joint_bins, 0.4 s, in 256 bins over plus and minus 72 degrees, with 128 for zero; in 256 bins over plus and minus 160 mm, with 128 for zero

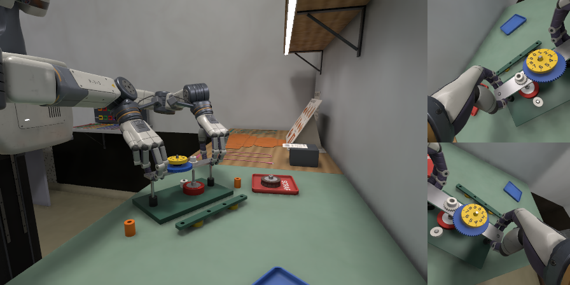R joints 92 26 -96 114 56 -102 120, 514 -71 924, 3 5 -100, 84 -54 0, 31, tips 16 23 124, 24 70 125, 7 69 125, -10 42 56, -22 42 51. L joints 77 36 -74 90 73 -61 16, 627 85 923, -4 -4 -100, -78 63 1, 31, tips 15 -23 124, 24 -69 125, 6 -68 125, -10 -43 56, -22 -42 51. Torso joints 638. Base. Camera 781 -603 1121, -20 96 -20, 98 20 0

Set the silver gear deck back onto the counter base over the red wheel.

126 128 127 128 126 129 129 43 128 128 128 128 128 128 128 128 128 128 128 128 128 128 128 126 128 127 128 127 130 128 43 128 128 128 128 128 128 128 128 128 128 128 128 128 128 128 128 128 128 128
